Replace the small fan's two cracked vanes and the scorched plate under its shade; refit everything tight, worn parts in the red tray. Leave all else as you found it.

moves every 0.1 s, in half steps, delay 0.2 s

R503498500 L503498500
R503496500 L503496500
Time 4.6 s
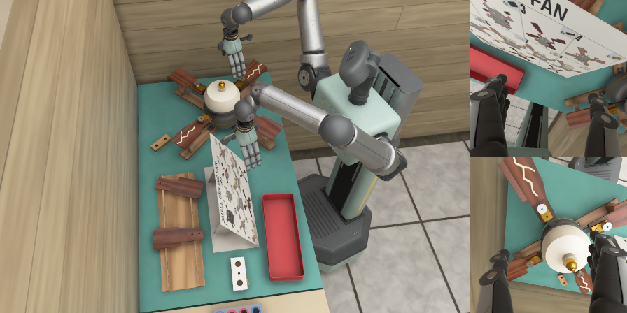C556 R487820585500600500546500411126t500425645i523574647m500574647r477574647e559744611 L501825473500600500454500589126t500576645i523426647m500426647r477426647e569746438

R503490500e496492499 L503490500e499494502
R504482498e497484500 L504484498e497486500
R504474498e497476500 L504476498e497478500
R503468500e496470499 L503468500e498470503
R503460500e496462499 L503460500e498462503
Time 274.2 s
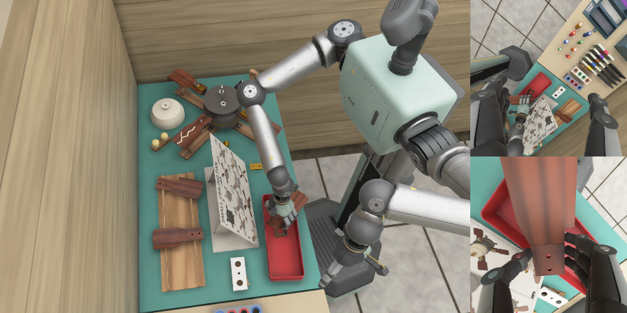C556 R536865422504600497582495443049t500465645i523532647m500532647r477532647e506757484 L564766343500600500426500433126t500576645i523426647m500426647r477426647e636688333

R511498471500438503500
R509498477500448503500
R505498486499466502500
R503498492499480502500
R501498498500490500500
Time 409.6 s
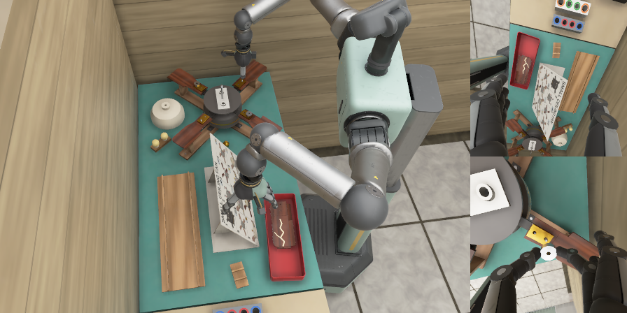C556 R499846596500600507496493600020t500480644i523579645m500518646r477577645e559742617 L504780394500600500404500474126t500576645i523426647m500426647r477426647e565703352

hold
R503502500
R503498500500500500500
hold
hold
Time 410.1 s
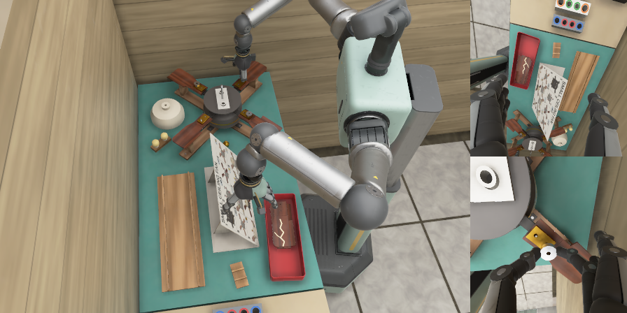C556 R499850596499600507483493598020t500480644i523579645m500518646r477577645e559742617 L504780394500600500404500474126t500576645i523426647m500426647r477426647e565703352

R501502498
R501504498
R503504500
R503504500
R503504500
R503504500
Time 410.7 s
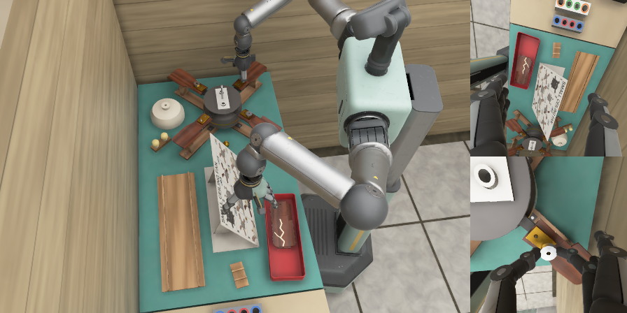C556 R499851595499600507483493598020t500480644i523579645m500518646r477577645e558743617 L504780394500600500404500474126t500576645i523426647m500426647r477426647e565703352

hold
R503502500
R503504500
R502504501
hold
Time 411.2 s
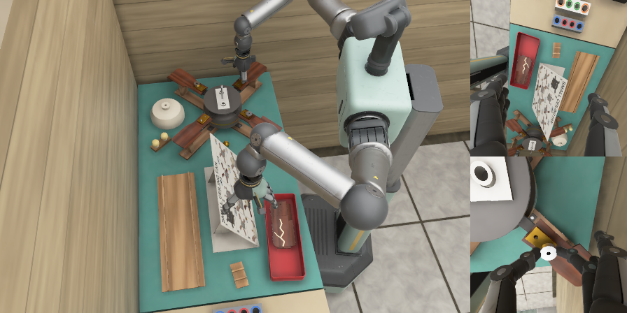C556 R499853595499600507483493598020t500480644i523579645m500518646r477577645e558744616 L504780394500600500404500474126t500576645i523426647m500426647r477426647e565703352

R503498500
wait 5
R503498500500546500500
R503498500502594501500
R503498500502612501500
R503498500500612503500
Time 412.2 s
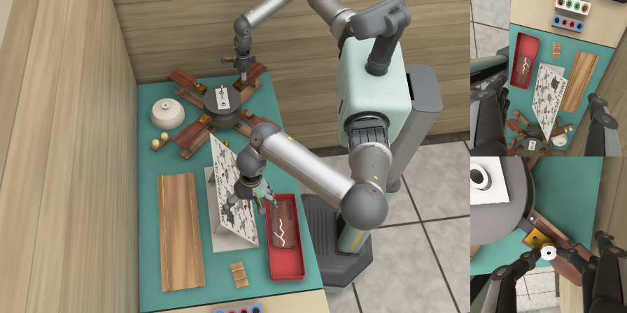C556 R499853595501600507506493600020t500480644i523579645m500518646r477577645e557745616 L504780394500600500404500474126t500576645i523426647m500426647r477426647e565703352

R503498500500614503500e492508497
R503498500500612500500
R504498498500612500500
R504498498502614501500
R502498497502612501500
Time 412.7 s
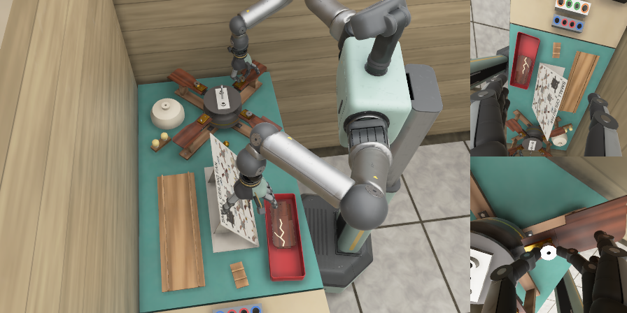C556 R499853596507600503589493544020t500480644i523579645m500518646r477577645e556748616 L504780394500600500404500474126t500576645i523426647m500426647r477426647e565703352

R502498497499614502500
R502498497499612502500e511508505
R504498495502612501500
R504498495502612501500
R504498495499614502500
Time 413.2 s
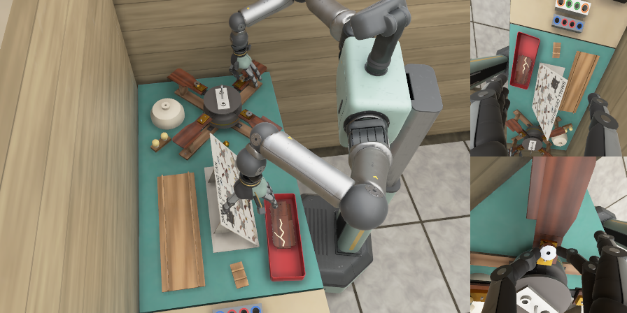C556 R499853596506600496588493453020t500480644i523579645m500518646r477577645e559751617 L504780394500600500404500474126t500576645i523426647m500426647r477426647e565703352

R501498496499612502500
R501498496500612503500i500499500m500480492e513506507
R501498496500614503500
R501498496499614502500
R501498496499612502500
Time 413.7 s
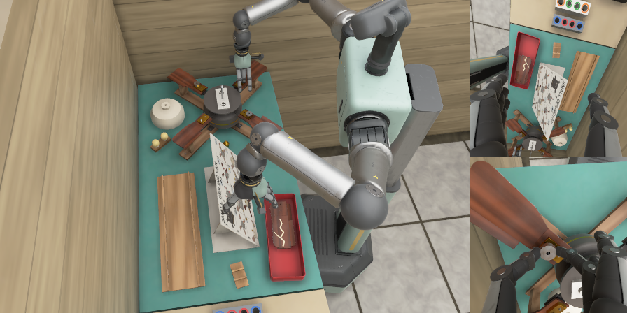C556 R499853596499600494492493401020t500479644i523578645m500517646r477577645e565754620 L504780394500600500404500474126t500576645i523426647m500426647r477426647e565703352

R501498496500612503500
R501498496502614501500e500502500
R501498496500612503500
R501498496500612503500
R501498496500614503500
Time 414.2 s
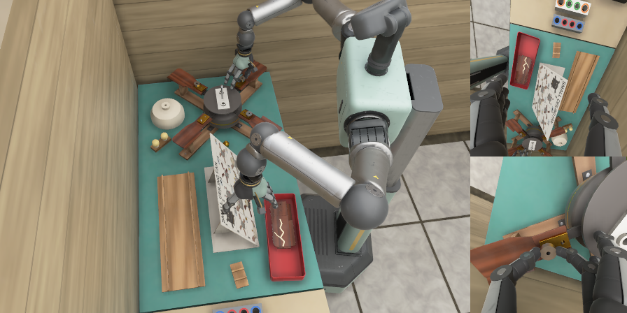C556 R499853596494600498410494458020t500479644i523578645m500517646r477577645e568755621 L504780394500600500404500474126t500576645i523426647m500426647r477426647e565703352

R501498496499612502500
R500498497499606502500t500512496m500484494e483504493
R500498497502584501500t500504499m500494498
R500498497502554501500t500499500m500499500
R501498498500526500500m500501500
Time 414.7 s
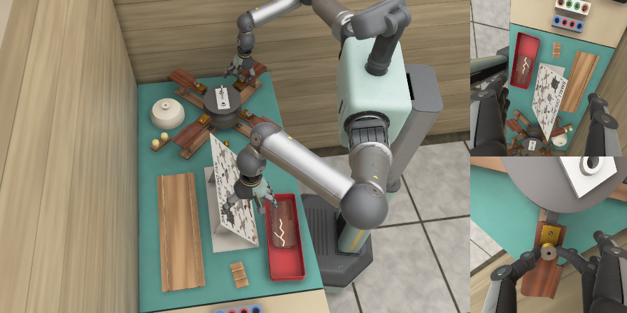C556 R499853596494600504416493554021t500480644i523578645m500518646r477577645e566757620 L504780394500600500404500474126t500576645i523426647m500426647r477426647e565703352

R501498498499508502500t500499500
Rt500499500
Rt500497500m500502500
Rt500496500
R501498498500490500500t500497500
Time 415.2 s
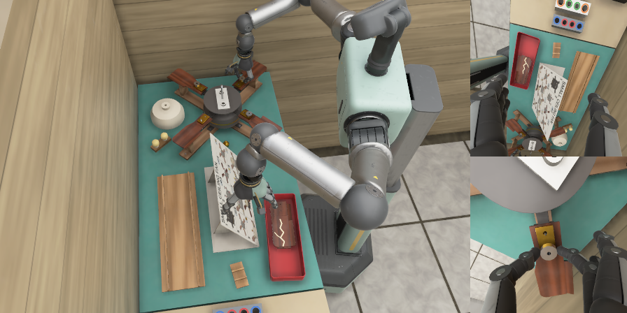C556 R499853596495600505427493568025t500478645i523578645m500520647r477577645e566757620 L504780394500600500404500474126t500576645i523426647m500426647r477426647e565703352

R501498498501450498500t500499500i500510495m500502500r500510495
R503498500501408498500i500514492r500516491
R503500500500390500500i500516490r500519489
R503500500498388499500i500513491m500501500r500515490e503490502
R503498502498388499500i500510493r500510492
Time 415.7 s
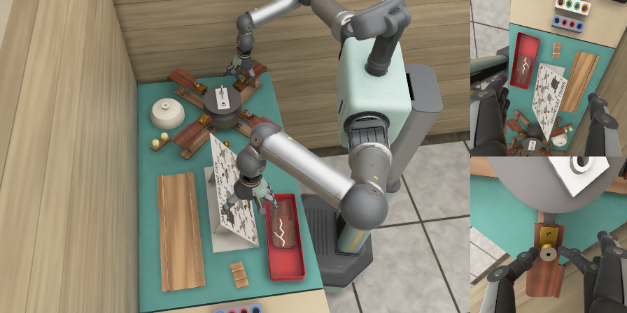C556 R499853595493600502404493528031t500475645i523588640m500523647r477589640e567757620 L504780394500600500404500474126t500576645i523426647m500426647r477426647e565703352

R502498501500388500500i500507494
R503500500500388500500i500505496r500503497
R501498498500386500500
R501496498500386497500e479492492
R501498498500388497500
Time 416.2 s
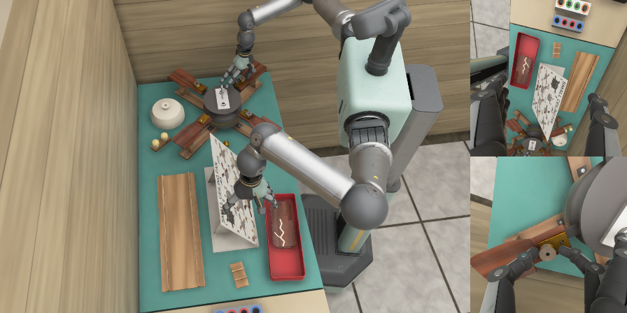C556 R499853595494600495429493430031t500475645i523602630m500524647r477599633e568755621 L504780394500600500404500474126t500576645i523426647m500426647r477426647e565703352

R502498501500386500500
R503498500500388500500r500504496e477488491
R501498498500388500500
R500496500500388500500
R503498500501388498500
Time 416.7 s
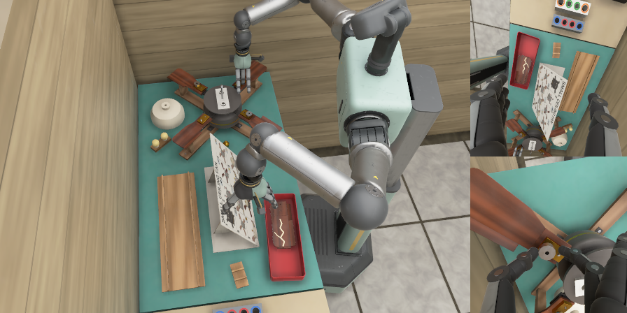C556 R499853595502600493526493404031t500474645i523603629m500524647r477599632e563752619 L504780394500600500404500474126t500576645i523426647m500426647r477426647e565703352

R503498500501388498500
R503498500500388497500e475488487
R502498501498388499500
R502498501500388500500
R503498500500386500500e487484493
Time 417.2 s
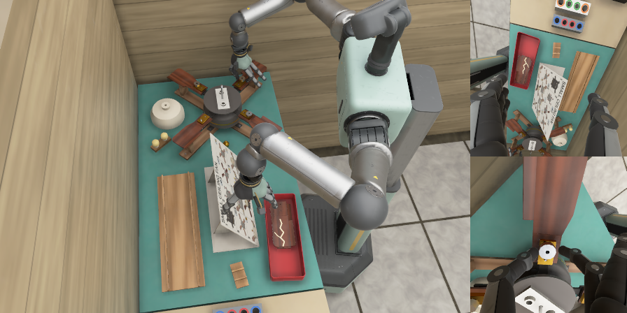C556 R499853595507600498596493475031t500475645i523603629m500524647r477599632e557750616 L504780394500600500404500474126t500576645i523426647m500426647r477426647e565703352

R501498498500386500500
R501498498501390498500
R503498500500388497500
R506498499500386497500
R503498500498388499500e505484504
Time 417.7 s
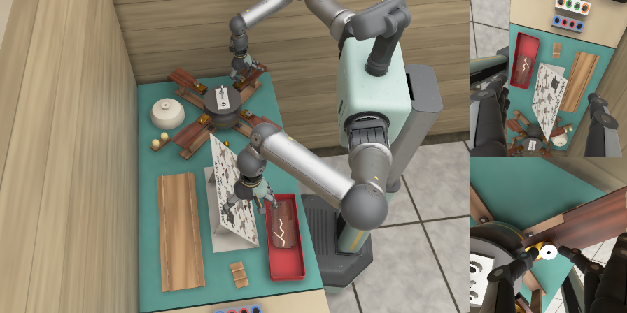C556 R499853595505600505570493571031t500475645i523603629m500524647r477599632e556746615 L504780394500600500404500474126t500576645i523426647m500426647r477426647e565703352

R503498500500396500500t500502500m500498500r500503497
R503498500500422500500t500505500m500495500
R503500500500450500500m500495500
R501498498500476500500t500505500m500495500
Rt500505500m500498500
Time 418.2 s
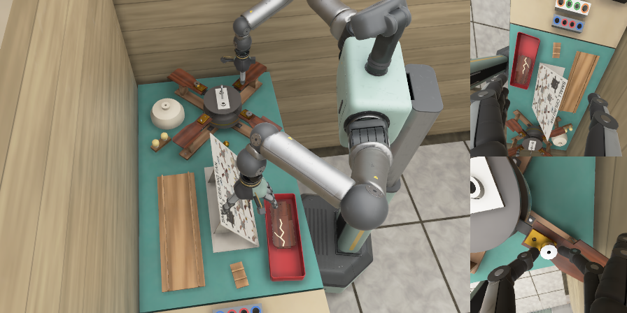C556 R499853595500600507493493599028t500476645i523603629m500522647r477599632e558744616 L504780394500600500404500474126t500576645i523426647m500426647r477426647e565703352

Rt500503499m500493498
Rt500508497i500497503m500484494r500501499
R502500501500512500500t500514494i500494505m500476489r500498502
R502498501500552500500t500515494i500493506m500475489r500495504
R501498498499592502500t500516494i500494505r500494504
